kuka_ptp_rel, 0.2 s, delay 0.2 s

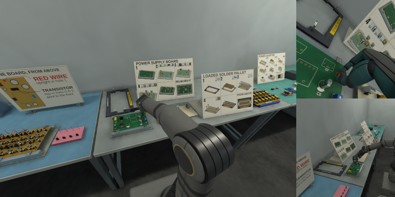R joints -30 1 -21 113 -28 32 43, 503 41 43, 4 0 -100, 97 -25 4, 4, tips 13 27 104, 13 50 106, 5 37 54. Torso joints 340. Base. Camera 23 136 528, 78 -21 -59, -26 -97 0

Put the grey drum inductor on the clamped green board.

PTP_REL {A1 0.08, A2 0.05, A3 -0.06, A4 0.04, A5 0.07, A6 -0.15, A7 -0.14}
GRIP(9.5)
SET_thumb({thumb_x -0.1, thumb_y -1.3, thumb_z 0.1})
SET_index({index_x 0.0, index_y 2.5, index_z 0.3})
